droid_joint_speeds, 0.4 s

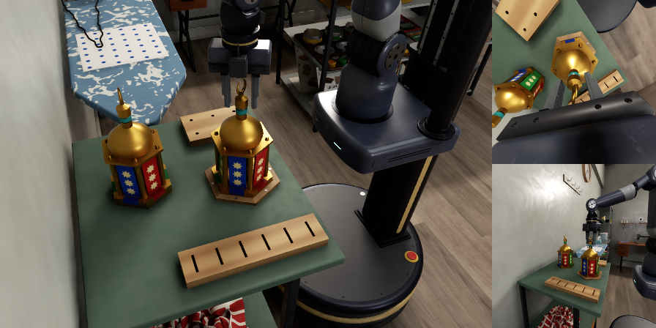R joints -16 19 88 1 73 -49, 446 113 220, -1 1 -100, -90 43 1, 42. Torso joints 480. Base. Camera 671 752 683, -25 -68 -68, -94 34 0

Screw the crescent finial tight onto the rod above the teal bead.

[-0.01, 0.00, -0.01, -0.01, 0.01, -2.09, 0.62, 0.000, 0.000, 0.000, 0.000]
